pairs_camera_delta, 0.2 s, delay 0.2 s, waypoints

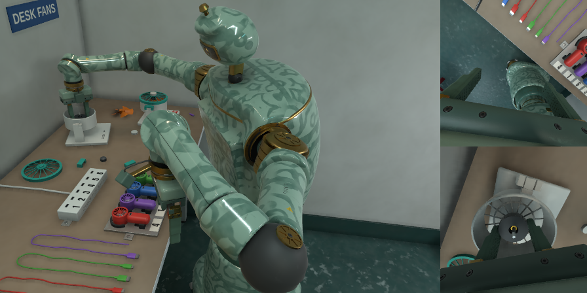R -563 -119 1328, -6 86 51, 77 -29 57, 47. L -112 152 709, -6 85 52, -35 -50 79, 110. Base. Camera 707, 7 -85 -51

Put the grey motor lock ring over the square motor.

R: position x=+0 y=+6 z=+3 rotation rx=+0.2 ry=-0.4 rz=+0.7 grip=-9 | L: position x=+0 y=+0 z=+0 | base forward=+0 left=+1 turn_left=+0.0
